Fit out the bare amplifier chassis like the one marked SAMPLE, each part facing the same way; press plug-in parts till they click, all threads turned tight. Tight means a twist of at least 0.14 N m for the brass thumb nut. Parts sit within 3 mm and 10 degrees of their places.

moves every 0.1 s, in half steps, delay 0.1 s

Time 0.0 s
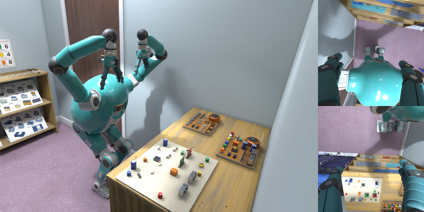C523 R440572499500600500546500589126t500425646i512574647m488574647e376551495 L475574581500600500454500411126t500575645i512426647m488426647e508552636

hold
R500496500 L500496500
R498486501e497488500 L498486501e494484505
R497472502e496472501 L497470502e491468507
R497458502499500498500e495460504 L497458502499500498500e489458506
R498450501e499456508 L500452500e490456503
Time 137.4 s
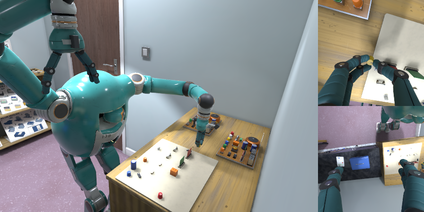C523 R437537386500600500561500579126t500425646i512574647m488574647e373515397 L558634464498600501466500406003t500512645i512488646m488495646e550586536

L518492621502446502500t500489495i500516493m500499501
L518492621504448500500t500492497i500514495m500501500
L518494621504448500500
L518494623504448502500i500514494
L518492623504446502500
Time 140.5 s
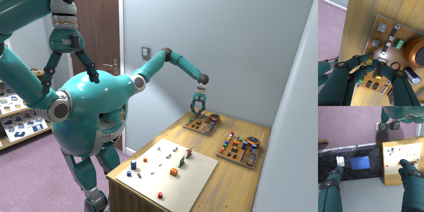C523 R437537386500600500561500579126t500425646i512574647m488574647e373515397 L571633550494600499596505473000t500510645i512487647m488502643e515544584

L500510500
L500510500
L500510500
L500510500
L500510500
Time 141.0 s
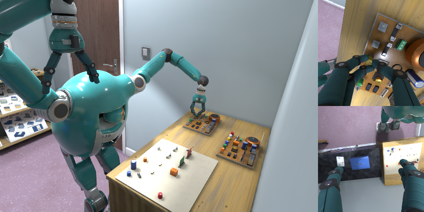C523 R437537386500600500561500579126t500425646i512574647m488574647e373515397 L571636550494600499596506473000t500510645i512487647m488502643e516545583

L500510500
L500514500t500491496i500516493m500501499
L500518500t500489495i500517492m500502499
L500522500t500487494i500518492m500502499
L498524500
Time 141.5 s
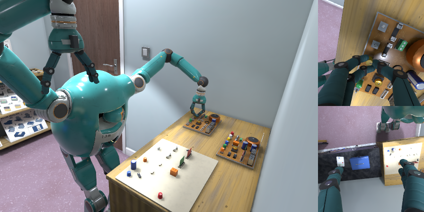C523 R437537386500600500561500579126t500425646i512574647m488574647e373515397 L571638551495600500596505473000t500510645i512487646m488504641e516546583

Lt500486493i500515495
hold
hold
L498514500t500493497i500508497
L498508500t500501501i500501500m500501500
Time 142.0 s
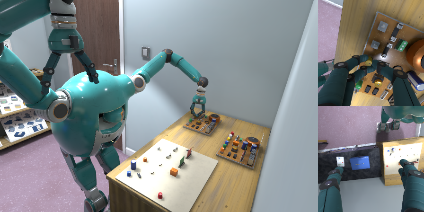C523 R437537385500600500561500579126t500425646i512574647m488574647e373515397 L571638550495600500596505473000t500509644i512486647m488504641e517546583

L498502502t500502500i500500499m500499500
L498498502500500502500t500503500i500499499m500497500
Lt500504500i500497499m500495500
L500498500t500505500i500495500m500485503
Lt500505501i500494500m500478505
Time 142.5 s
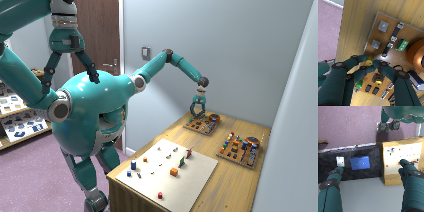C523 R437537386500600500561500579126t500425646i512574647m488574647e373515397 L571638550494600500596506473003t500514644i512483646m488503640e516546583

Lt500504501m500474507
L498498504t500503501i500499500m500475506
L498488500500502500500i500502500m500487503
L493474491500508500500i500504500m500500501
L479464471498524500500m500506500
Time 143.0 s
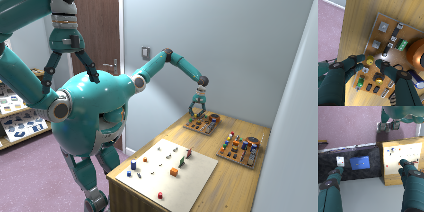C523 R437537386500600500561500579126t500425646i512574647m488574647e373515397 L571636550494600500596506472024t500519645i512480646m488475647e516546583

L464462448498540498500t500505500i500497500m500502499
L444472423496560498500
L430484404496578500500
L423492397496586500500t500502500e518522502
L421498394496586500500
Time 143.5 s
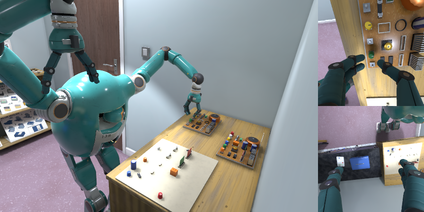C523 R437537386500600500561500579126t500425646i512574647m488574647e373515397 L559628534495600500574504433028t500523646i512478646m488478646e513543583

L421498394496586500500
L421500394496584500500
L423498395494584499500
L423498395494586499500
L421500394496586500500e592608402
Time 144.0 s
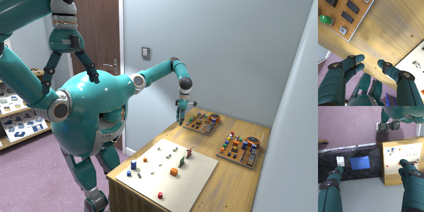C523 R437537386500600500561500579126t500425646i512574647m488574647e373514397 L536628503496600500493500400030t500524646i512477646m488477646e528559578

L421500394498584500500
L422498392498584498500
L419498394496586500500
L419498394496586500500e529538338
L419500394498586500500e512502340
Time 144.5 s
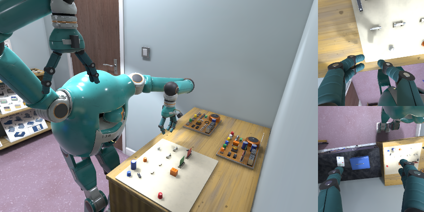C523 R437537386500600500561501579126t500425646i512574647m488574647e373514397 L514627474498600500423498437030t500524646i512477646m488477646e549584543

L419500394498586498500e497478347
L421498396498584500500e480484355
L421498396498584500500e467488361
L423500399496584500500e456476372
L430500407498578500500e454480392
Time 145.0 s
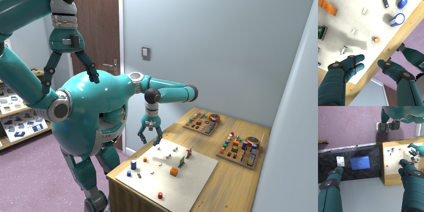C523 R437537386500600500561501579126t500425646i512574647m488574647e373514397 L495627448499600501400499504030t500524646i512477646m488477646e546582501

L439500419498568500500
L451504436498552500500
L463508452498540500500
L476508467498528500500
L486508480498516502500
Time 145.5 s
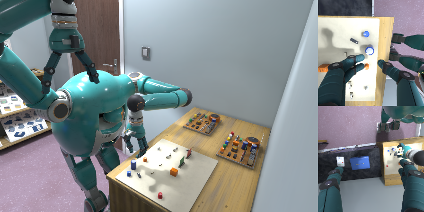C523 R437537386500600500561500579126t500425646i512574647m488574647e373514397 L479628427500600501420499561030t500524646i512477646m488477646e534579478

L493508489498508502500
L496508496500504500500
hold
hold
hold
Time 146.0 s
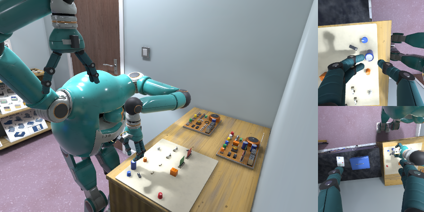C523 R437537386500600500561500579126t500425646i512574647m488574647e373515397 L478630425500600501424499565030t500524646i512477646m488477646e532581475

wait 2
L502512500
L502524498500502498500
L502530498
L500528496500502498500
L500524498
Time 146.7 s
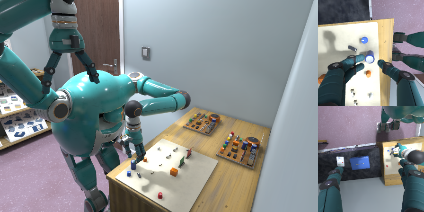C523 R437537386500600500561500579126t500425646i512574647m488574647e373515397 L478634425500600501425500566030t500524646i512477646m488477646e532583475

L502518500
L502512500
L500508500t500495500i500503500m500503500
Li500504500m500504500
Lt500495500
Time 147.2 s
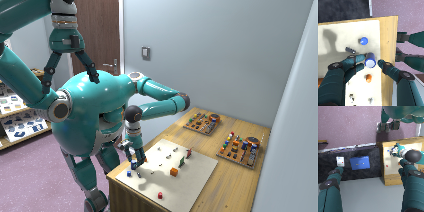C523 R437537386500600500561500579126t500425646i512574647m488574647e373515397 L478639424501600501425500566029t500523646i512478646m488477646e531585475

Lt500495500i500504501m500504501
Lt500495500i500504500m500504500
Lt500497500i500499500m500504500
Lt500500499i500499500m500505500
Lm500505500
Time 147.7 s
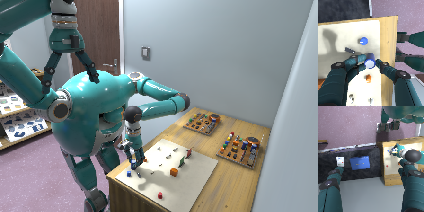C523 R437537386500600500561500579126t500425646i512574647m488574647e373515397 L478639424501600501425500566018t500517646i512481647m488483647e531585475

Lt500492497i500507498m500504498
Lt500485495i500512497m500508497
Lt500488497i500508498m500504498
Lt500489496i500509497m500507497
Lt500488495i500511496m500509496
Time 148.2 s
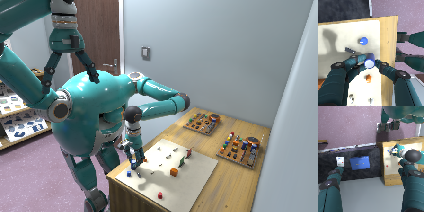C523 R437537386500600500561500579126t500425646i512574647m488574647e373515397 L478639424501600501425500566015t500516645i512481647m488485646e531585475

Lt500487495i500512496m500510496
hold
L500498500m500509497
L502488502
L509474509500496500500
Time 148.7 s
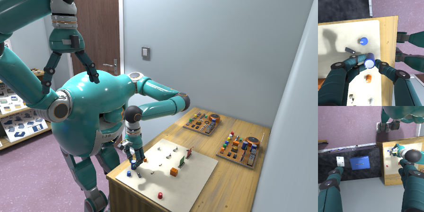C523 R437537386500600500561500579126t500425646i512574647m488574647e373515397 L478638424501600501425500566015t500515645i512481647m488485646e531585475

L525464525500486500500
L543462545500474500500
L567472568500462500500
L585484586500452500500t500486494i500513495m500510496
L592492595500446500500
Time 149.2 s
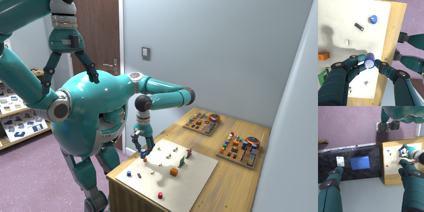C523 R437537386500600500561500579126t500425646i512574647m488574647e373515397 L490630436501600501412501547015t500515645i512481647m488485646e539581486

L592496595500446500500t500484493i500514495m500511496
L590498593502446500500t500482492i500515494m500512495
L592500593502446500500i500516494m500513495e518480641
L592500593502446500500
L592498595500446500500
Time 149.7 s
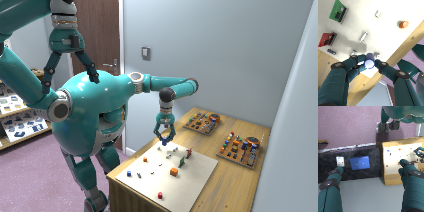C523 R437537386500600500561500579126t500425646i512574647m488574647e373515397 L515629462501600501400501497014t500515645i512482647m488485646e550578523

L592498595500448498500
L592498595502448498500
L592498593502446500500
L592498593502446498500
L592498595500446498500
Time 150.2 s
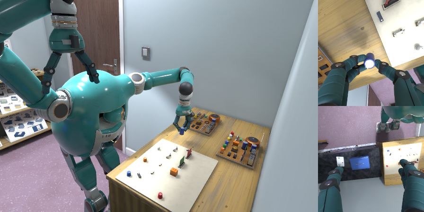C523 R437537386500600500561500579126t500425646i512574647m488574647e373514397 L540629488500600502414501449014t500515645i512482647m488486646e543570559

L592498595500446498500
L592498595500448498500
L592498595502448498500
L592498595502446498500
L592498593500446498500
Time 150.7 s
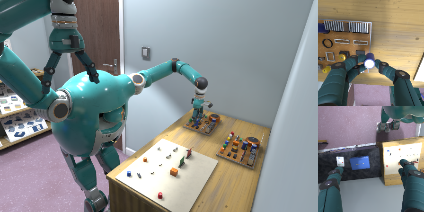C523 R437537386500600500561500579126t500425646i512574647m488574647e373514397 L562628512500600502445502416014t500515645i512482647m488486646e530560577

L583502584500452498500
L570504572502460498500
L554508556502468498500
L541512543500476498500
L527516529500484498500
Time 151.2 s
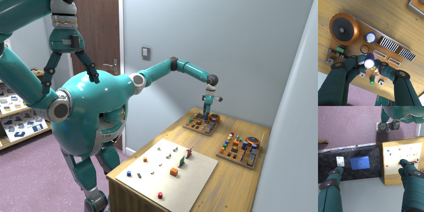C523 R437537386500600500561500579126t500425646i512574647m488574647e373514397 L584629534500600503487503401014t500515645i512482647m488486646e527559579

L516516516500490500500
L507512507
L502508502
L500504500502500498500
hold
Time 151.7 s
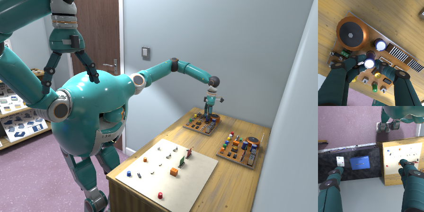C523 R437537386500600500561500579126t500425646i512574647m488574647e373514397 L587632537500600503493503400014t500515645i512482647m488486646e528560579

hold
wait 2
L498504498498498500500
L496508498496496498500
L496512500
L498512500
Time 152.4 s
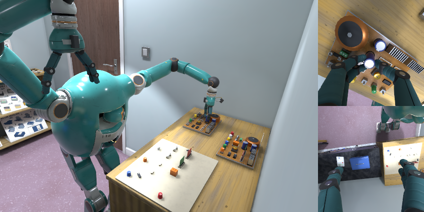C523 R437537386500600500561500579126t500425646i512574647m488574647e373514397 L587633537501600502494502400014t500515645i512482647m488486646e528560579

L500510500
L502506500
L502506500
L500506500
L500508500i500517493
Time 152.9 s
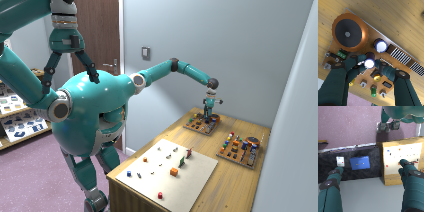C523 R437537386500600500561500579126t500425646i512574647m488574647e373514397 L587636537502600502495502400014t500515645i512482647m488486646e528560579

L500512500
L500514500
L500518500
L500522500
L500526500
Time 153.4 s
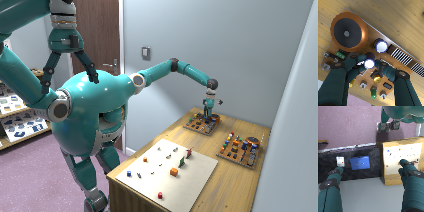C523 R437537386500600500561500579126t500425646i512574647m488574647e373514397 L587637537502600502495502400014t500515645i512482646m488486646e528560579

L500524500
Lt500482492i500516495
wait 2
L500516500t500491497i500508498m500507498
L500510500t500501500i500501500m500501500
L500504500t500502500i500499500m500499500
L500498500t500503500i500498500m500498500
